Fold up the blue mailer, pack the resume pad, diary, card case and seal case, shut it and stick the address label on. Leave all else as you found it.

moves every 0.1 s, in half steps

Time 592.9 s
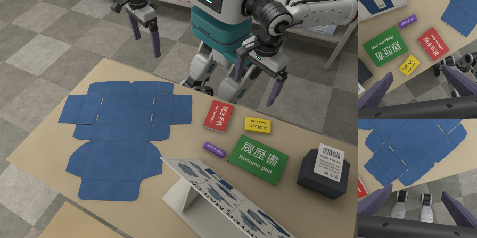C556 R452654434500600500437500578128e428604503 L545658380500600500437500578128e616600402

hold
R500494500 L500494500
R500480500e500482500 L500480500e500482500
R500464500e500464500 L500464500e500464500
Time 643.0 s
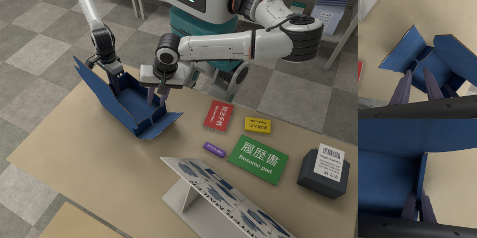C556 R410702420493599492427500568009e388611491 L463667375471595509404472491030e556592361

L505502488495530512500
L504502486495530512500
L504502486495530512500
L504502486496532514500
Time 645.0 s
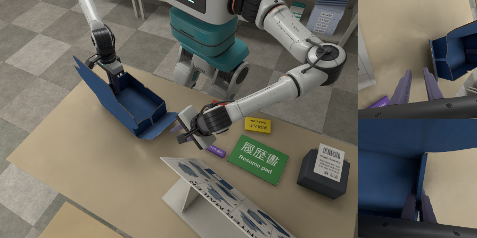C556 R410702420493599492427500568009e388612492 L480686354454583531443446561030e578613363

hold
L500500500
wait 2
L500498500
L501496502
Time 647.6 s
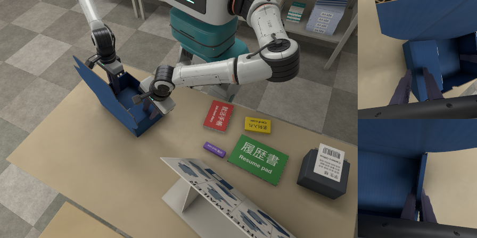C556 R410702420493599492427500568009e388612492 L453688380465592519435461566029e548604358

L499534502475496472500
L502538499475496472500
L505544496475496470497
L503544497476498476500
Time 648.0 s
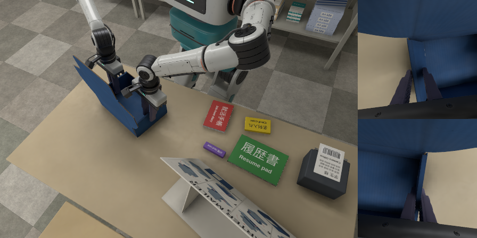C556 R410702420493599492427500568009e388612492 L452695381484599501428487568027e529598362

L503540495480498481500
L505526494
L505512494497500497473
L510502491499500498500
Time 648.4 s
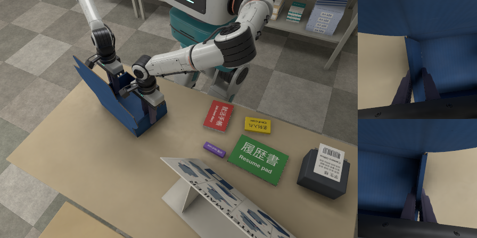C556 R410702420493599492427500568009e388612492 L452700381492599493427499568023e522598365

L510500491
L508500491
L501500498
hold
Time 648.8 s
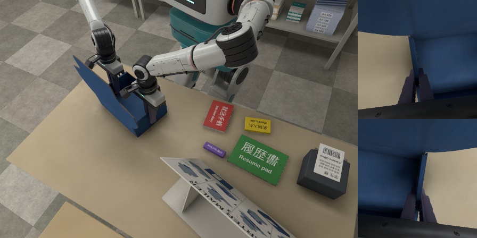C556 R410702420493599492427500568009e388612492 L454699379493599492427500568008e522598364

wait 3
L500500500500500500508
L500502500
L500506500
L500512500
L500518500
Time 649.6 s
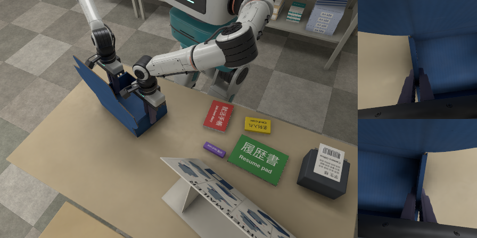C556 R410702420493599492427500568009e388612492 L454700379493599492427500568009e522598364

L500522500500498500508
L500520500
hold
L500510500502500499508
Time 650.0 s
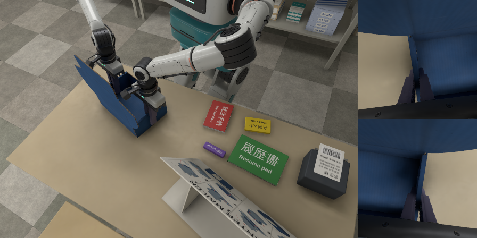C556 R410702420493599492427500568009e388612492 L454701379493599492427500568010e522599364

hold
hold
R508502477500494500500 L515506487500492500490
R516502456500488500500 L532502474500488500500
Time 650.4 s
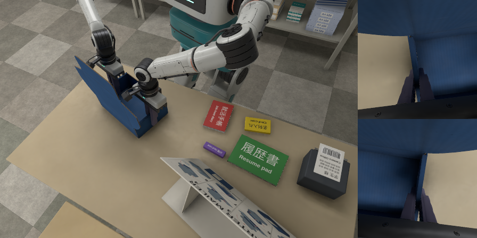C556 R410702419493599492426500567009e388612490 L455702379493599492426500567009e523599364

R522502446500486500500 L538502466500486500500
R521500444500486500500e521500450 L538500466500486500500e533490492
R521500442499486498500e524502447 L540500465500486500500e541496490
R521500438500486500500 L540500465500486500500e550514485
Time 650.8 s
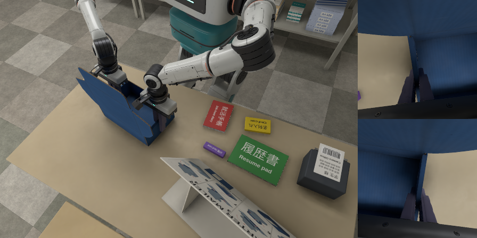C556 R416702405494599491418500558009e393613479 L465702370494599491418500558009e532598361

R521502444500486500500 L537500468500486500500e544520487
R517500458500488500519 L528500475500488500519
R508502479 L515500487500492500500
R502502493
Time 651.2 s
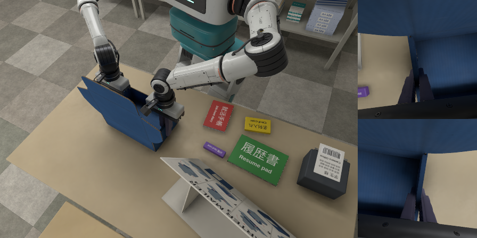C556 R418702397494599491415500552009e398614471 L470702366494599491415500552009e539600359

hold
hold
hold
R500492500 L501496502
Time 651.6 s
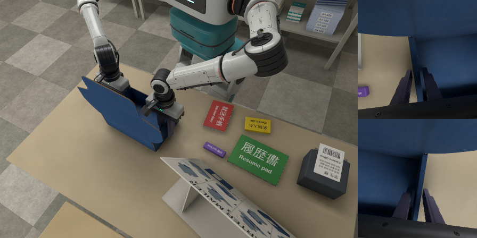C556 R418702397494599491414500552028e398614471 L470701366494599491414500551028e539600359

R500464500 L500468500
R500434500 L500438500
R500418500 L498422501
R500420500502500499496 L501422502501500498496
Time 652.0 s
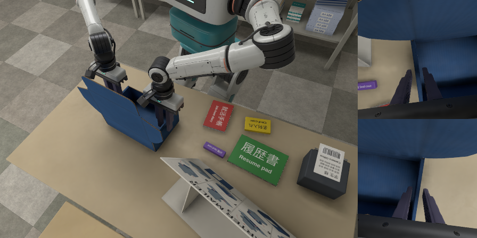C556 R419688397494599491414500552028e398608473 L469688366494599491414500551028e543595360

R499444498507500496500 L499444502507500494500
R503472495512500492472 L497472503512500492472
R507496494 L493496504
R509510495503500497500 L491510505
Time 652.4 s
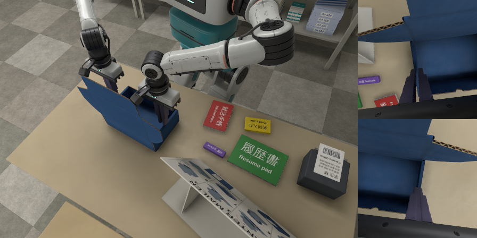C556 R419682396498600497414500552000e400606470 L468682367498600497414500551000e542593361

R504520499 L497520503e488502501
R502528499 L500526500
R500532500 L499530498
R500530500 L500532500
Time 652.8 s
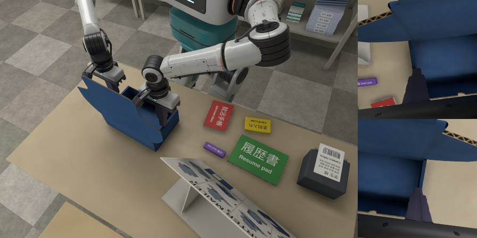C556 R420686396498600497414500552000e400608470 L468687367498600496414500551000e540595361

R500528500 L500528500
R498522501 L502520499
R498494501 L502492499
R498466501 L502464499
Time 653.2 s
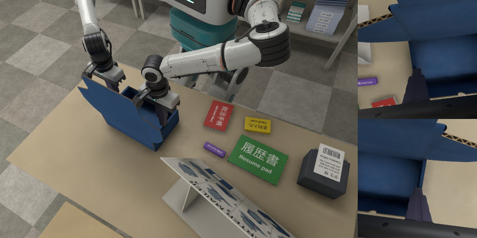C556 R420685396499600497414500552000e400608470 L468685367498600496414500551000e540595361

R500462500 L500462500
R502480501 L501480502
L500498500502500499500
R499500498
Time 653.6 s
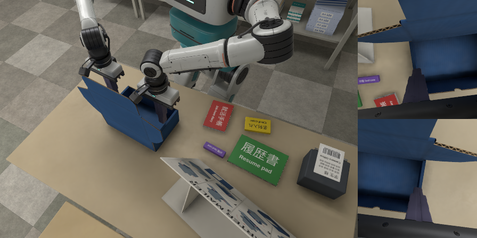C556 R420681396499600497414500552000e400606470 L468681367498600497414500551000e541593361

L500500500
hold
hold
R490498536499504502536 L484498511498510501540
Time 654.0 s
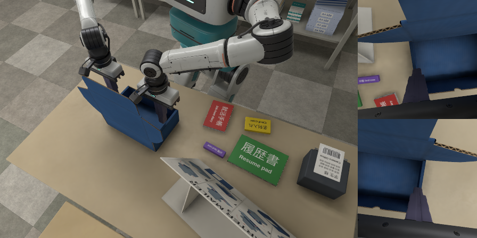C556 R420681397498600497415500552000e400606470 L468681367498600497415500552000e541593361

R481494576497508503500e456476571 L469494524498522501540
R477492592497508503500 L463492532498526501540
R478494590497508503500 L463494532496526501540e465492508
R480496587499510502500 L464496527496524501540e465490510
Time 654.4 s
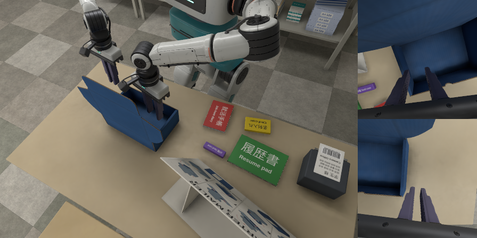C556 R415680416495600494418500558025e391601487 L460680374497600495426501568050e534592363

R478494590498510501500 L464494527498524501540e467494510
R479494592498508501500 L465492529499524502540e469496509
R479494583499508502500 L469494528499522502540
R488496551 L480496516500514500525
